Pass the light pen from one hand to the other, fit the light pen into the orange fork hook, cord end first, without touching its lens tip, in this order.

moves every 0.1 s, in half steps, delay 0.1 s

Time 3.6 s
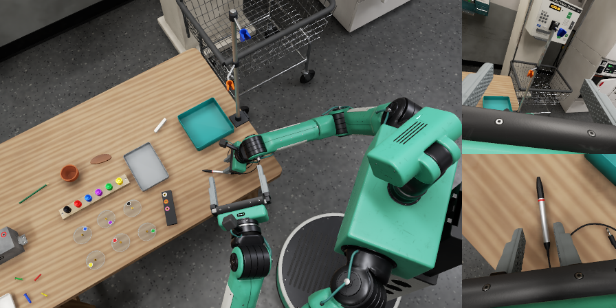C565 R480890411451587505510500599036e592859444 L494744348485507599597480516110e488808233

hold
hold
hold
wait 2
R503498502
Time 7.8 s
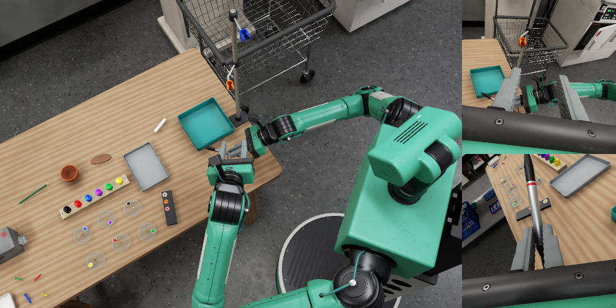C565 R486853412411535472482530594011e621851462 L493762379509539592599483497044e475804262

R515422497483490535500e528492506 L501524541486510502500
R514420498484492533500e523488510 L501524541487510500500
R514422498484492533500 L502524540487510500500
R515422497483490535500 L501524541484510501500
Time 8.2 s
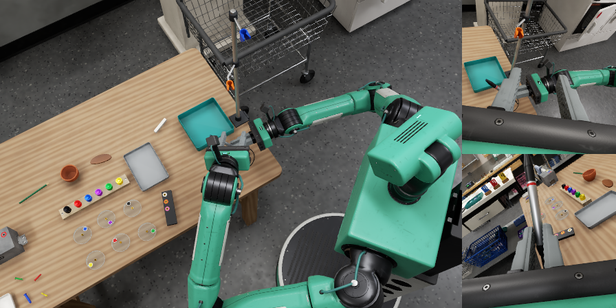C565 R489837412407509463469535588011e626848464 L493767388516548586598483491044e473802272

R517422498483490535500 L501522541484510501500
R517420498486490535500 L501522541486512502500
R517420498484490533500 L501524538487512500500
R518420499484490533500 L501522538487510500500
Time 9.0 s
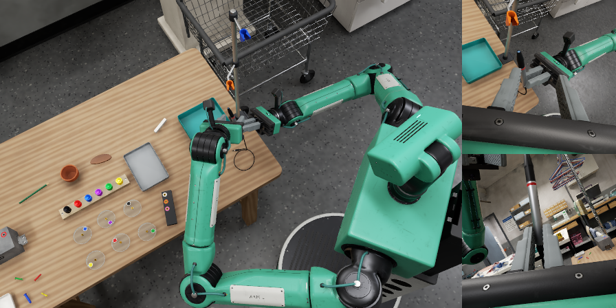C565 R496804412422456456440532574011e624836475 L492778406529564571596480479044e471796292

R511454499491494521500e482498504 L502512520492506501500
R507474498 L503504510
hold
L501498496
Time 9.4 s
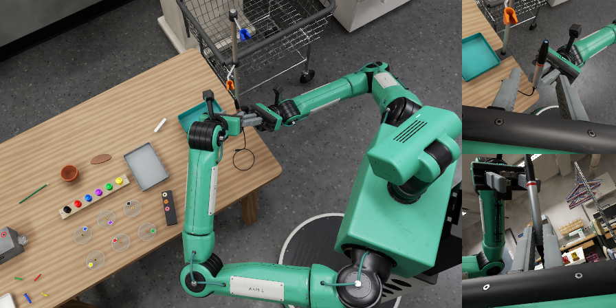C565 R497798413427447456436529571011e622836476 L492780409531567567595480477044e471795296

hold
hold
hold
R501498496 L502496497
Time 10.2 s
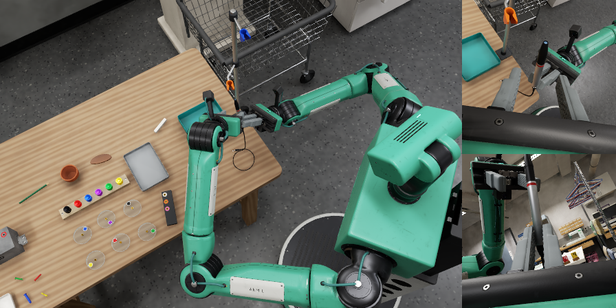C565 R497798412427447456436529571011e622836475 L492780409531567567595480477044e471795295

L512522517
L521544534501500498500
L525548540
L518534532
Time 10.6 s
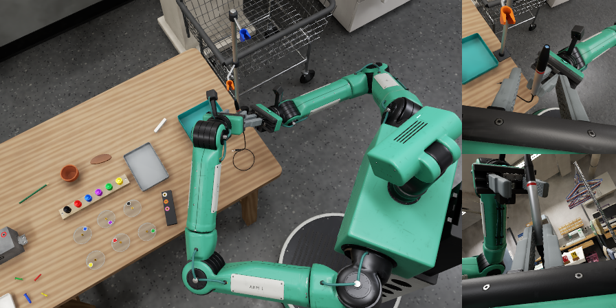C565 R497798412427447456436529571011e622836475 L495787415531567568595479477044e473799299

L512518517
hold
hold
L501498496502500501460
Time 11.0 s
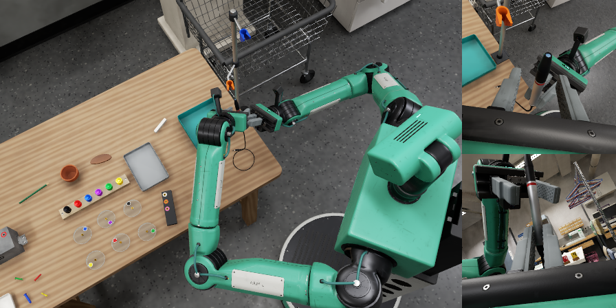C565 R497798412427447456436529571011e622836475 L497789417531567568595479477044e474800301

L501498498502500501460
L501498498500500500460
hold
L501498496
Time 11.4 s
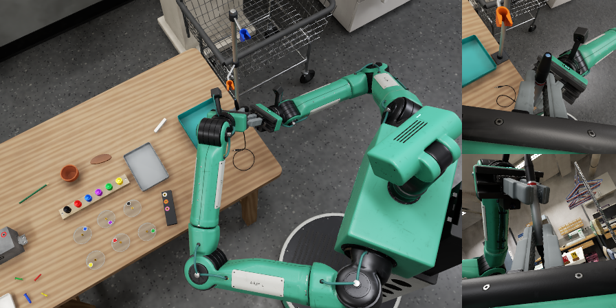C565 R497798412427447456436529571011e622836475 L497789418531567568595479477011e474800301

hold
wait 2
R501498498500500500539
hold
hold
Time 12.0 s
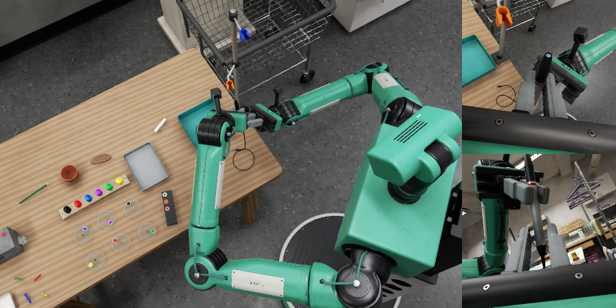C565 R497798412427447456436529571050e622836475 L497789417531567568595479477011e474800301

hold
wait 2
R507498501
R518500509
R533500523
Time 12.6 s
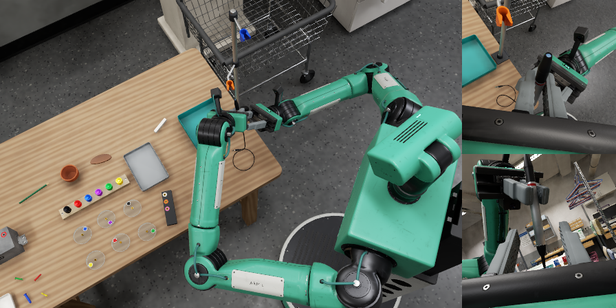C565 R498798413427447456436529571050e623835476 L497789417531567568595479477011e474800301

R545502533
R553502539 L502496504503498502500
R554502542 L501494516509498505500
R547502537 L498490529514498508500
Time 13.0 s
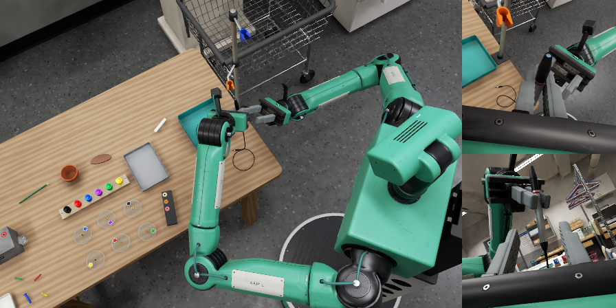C565 R507799421427447456436529571050e635824482 L497789419530566569595481477011e474800301

R536502528 L497486543520496510500
R523500516 L498482552523496513500
R511498506 L497482553525496514500
L499484547523496513500
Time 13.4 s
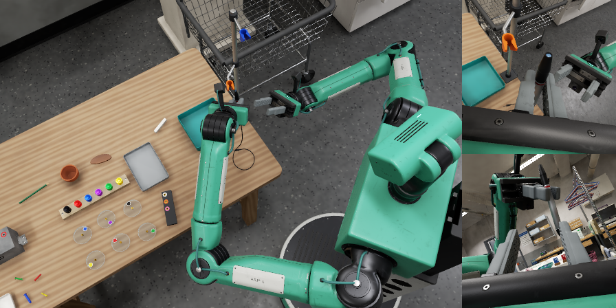C565 R514800427427447456436529571050e641817484 L496786428523558578597492477011e475802306

L499488534518496509500
L500492520511496506500
L501494506506498502500
hold
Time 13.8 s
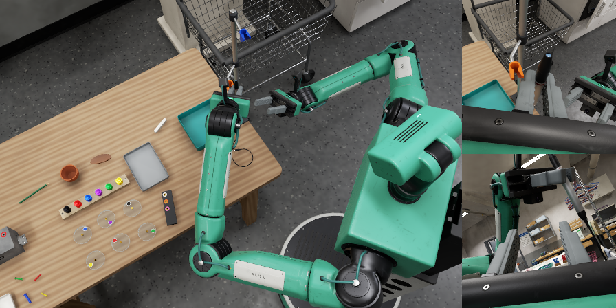C565 R514800427427447456436529571050e640817484 L495785436518550585598500479011e476803309

hold
hold
hold
hold
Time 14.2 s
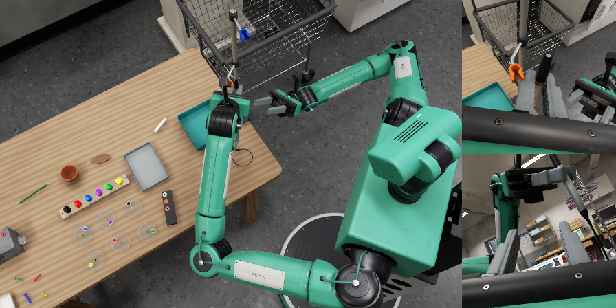C565 R514800427427447456436529571050e640817484 L495785436518550585598500479011e476803309

hold
L491490521497500500500
L481484544
L481484554497500500500
L485490549
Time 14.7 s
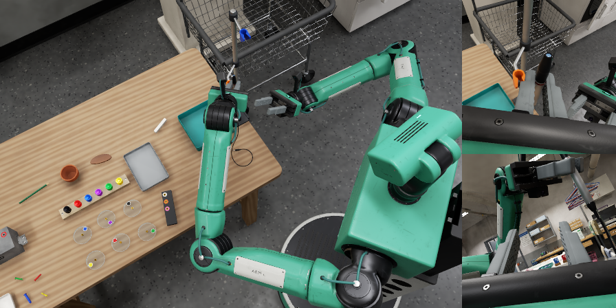C565 R514800427427447456436529571050e640817484 L493783442518551584598500479011e478799316

L490492543
L492496539500500500500
L494500534
L496502528
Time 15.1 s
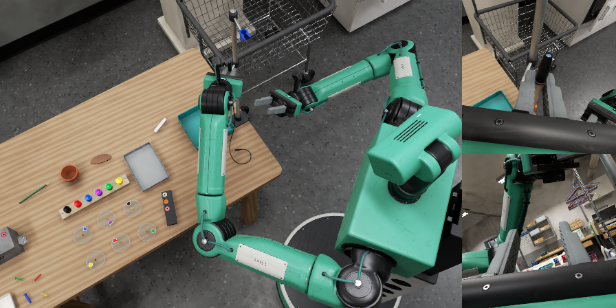C565 R514800427427447456436529571050e640818484 L490782452518552583598500479011e480796324

L498508516
L498514506
L500520500
L502524497
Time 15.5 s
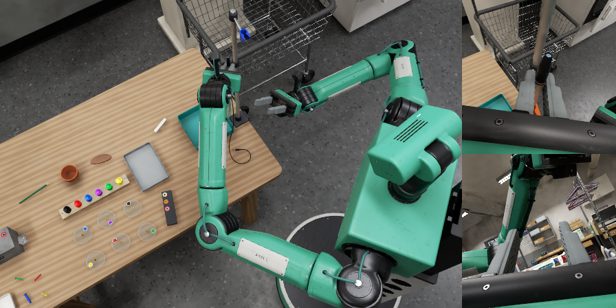C565 R514800427427447456436529571050e640818484 L489785455518552584598500479011e481797325

L502526497
L501526496
L501522496
L501516496
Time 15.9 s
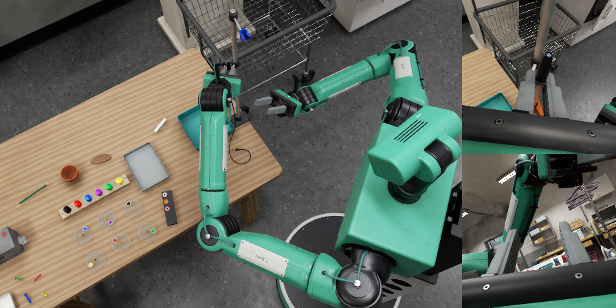C565 R514800427427447456436529571050e640817484 L489791455518552584598500479011e482800324

L502510497
L502508497
L501504496
hold
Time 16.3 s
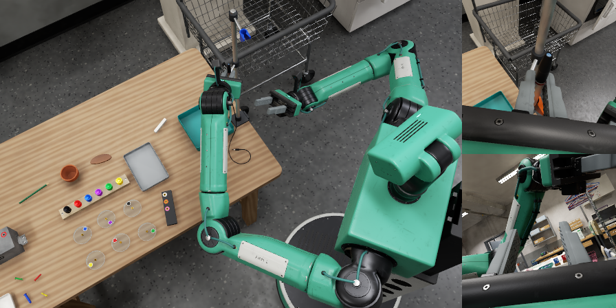C565 R514800427427447456436529571050e640817484 L489793455518552584598500479011e482802324

hold
L502500497
L502502497
L502506497
L502510497
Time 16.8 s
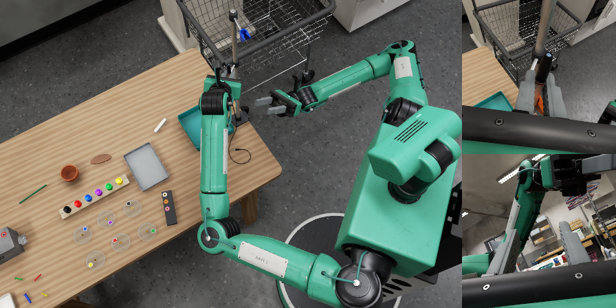C565 R514800427427447456436529571050e640817484 L489794455518551584598500479011e482802324

L501498498
L501498498
hold
hold
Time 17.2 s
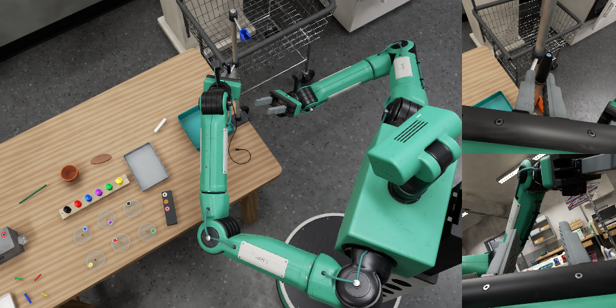C565 R514800427427447456436529571050e640818484 L489794455518552584598500479011e482802324

hold
hold
L502498497500500500540
L502498497500500500540
L502498497500500500538
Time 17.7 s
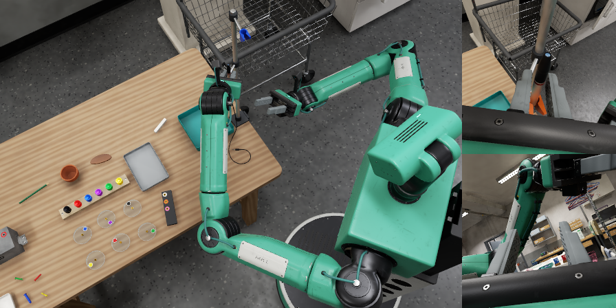C565 R514800427427447456436529571050e640817484 L489794455518552584598500479040e482802324

hold
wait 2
L501496493
L496496479
L492494461
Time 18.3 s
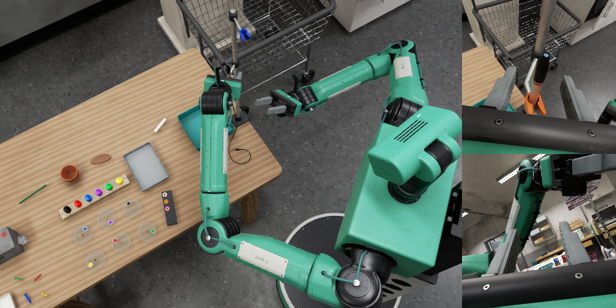C565 R514800427427447456436529571050e640817484 L489794455518552583598500479056e481802323

L488492440
L486490426
L484490422
L485490425
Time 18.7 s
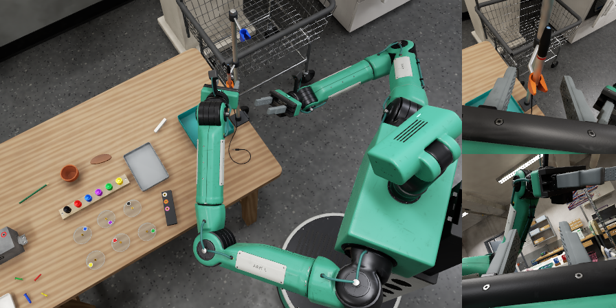C565 R514800427427447456436529571050e640817484 L486792442518552584598500479056e477804310

L489494439
L493494457
L497496478
hold
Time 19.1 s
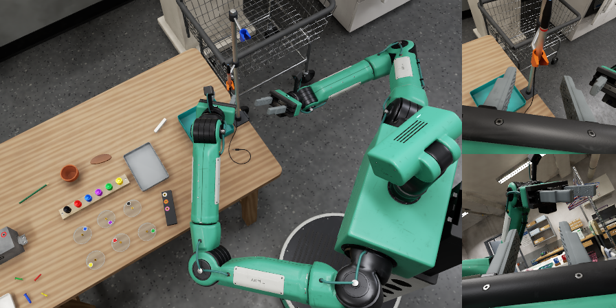C565 R514800427427447456436529571050e641817484 L484791431518552584598500479056e475805302

hold
hold
hold
hold
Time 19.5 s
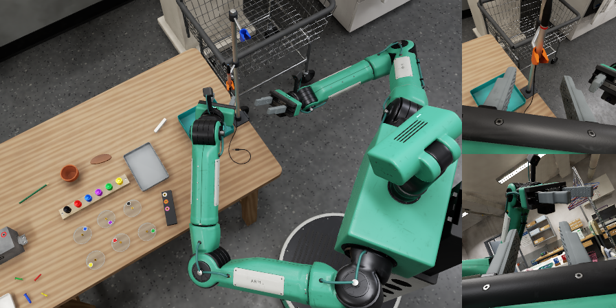C565 R514800427427447456436529571050e640817484 L484791431518552584598500479056e475805302

L501498496
hold
hold
hold
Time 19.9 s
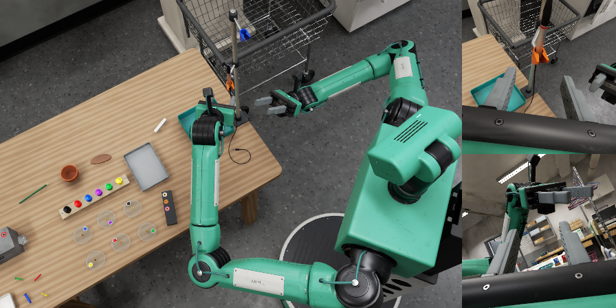C565 R514800427427447456436529571050e640817484 L484791431518552583598500479056e475805302

hold
